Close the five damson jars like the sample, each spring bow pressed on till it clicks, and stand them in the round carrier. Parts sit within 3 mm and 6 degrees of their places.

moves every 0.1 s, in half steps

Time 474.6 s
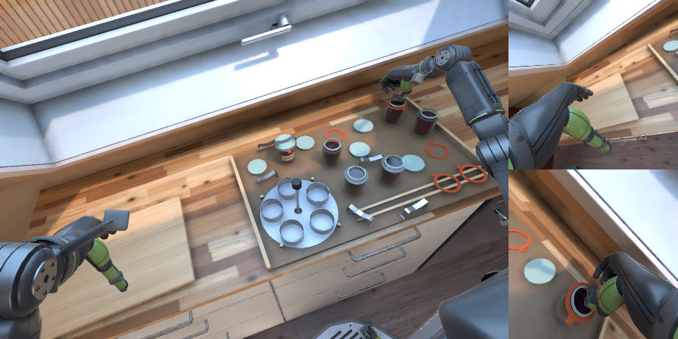C550 R597653443491599511444486582007t517531606i518563607m507543573r490541564l478540558e624629348 L421602293501600500553500415096t515512623i521394624m504394625r487393622l472396602e423597210

R506458480500498500500r500500502
R514460464498490499500
R522470448498482499500r500499501l501499501
R529484430498476499500r500499501
R536492416497470498500e571502458
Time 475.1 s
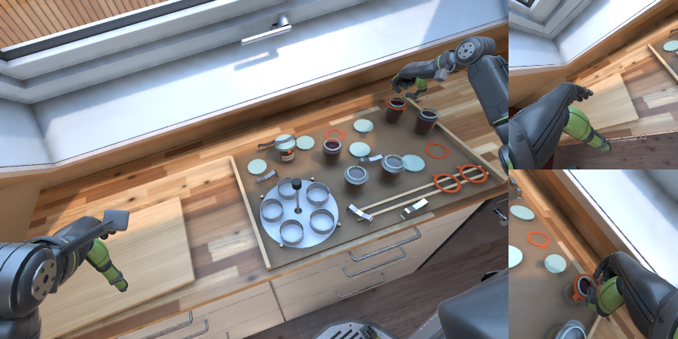C550 R602646430491599509433488573007t517531606i518563607m507543574r490540566l479540559e633629343 L421602293501600500553500415096t515512623i521394624m504394625r487393622l472396602e423597210

R541496405495466497500
R543496399495466497500
R538496405497470498500
R533498414497472498500e555490445
R533498414497472498500e535516454
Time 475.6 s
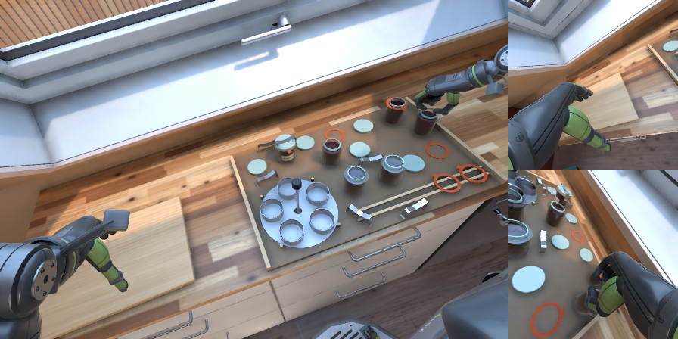C550 R612646406493600504415492551007t517531606i518563607m507543574r490540566l479539559e653626328 L421601293501600500553500415096t515512623i521394624m504394625r487393622l472396602e423597210

R534498412498472496500
R536500409498472496500
R538498403496470495500e512542460
R542500400496468495500e512536460
R540504407496466495500e515524459
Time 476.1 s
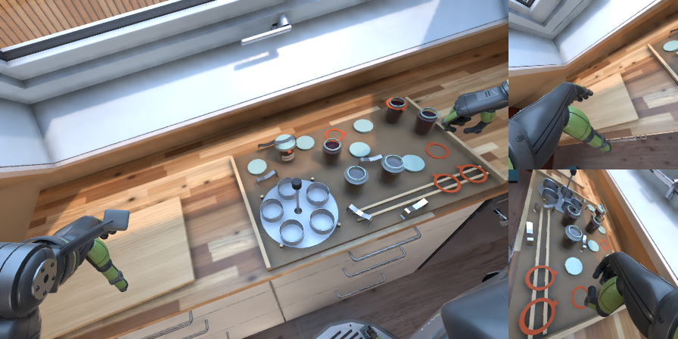C550 R622646381497600501404496526007t517531606i518563607m507543574r490540566l479539559e657637317 L421602293501600500553500415096t515512623i521394624m504394625r487393622l472396602e423597210

R535514418498466496500e519516457
R527532434498474496500e522510452
R520554451498484496500e522510448
R511574472498490499500e521502449
R506582487498492499500e514502461
